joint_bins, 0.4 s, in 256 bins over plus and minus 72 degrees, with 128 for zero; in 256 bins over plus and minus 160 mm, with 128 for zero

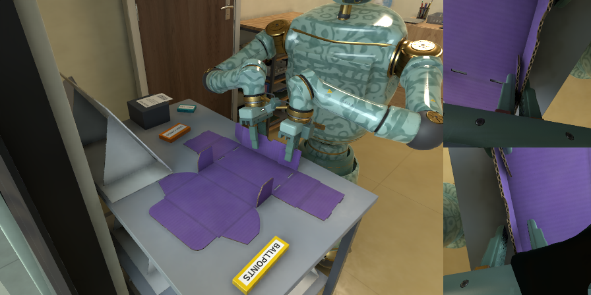R joints 76 24 -59 109 110 -121 23, 504 -43 41, 9 26 -96, 100 1 10, 31. L joints 89 24 -74 106 118 -127 33, 504 68 42, 8 -1 -100, -100 -1 -8, 7. Torso joints 189. Base. Camera 1159 381 534, -62 -55 -55, -66 75 0

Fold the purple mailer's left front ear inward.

148 137 123 135 154 122 140 43 127 128 128 128 127 128 127 0 128 128 128 128
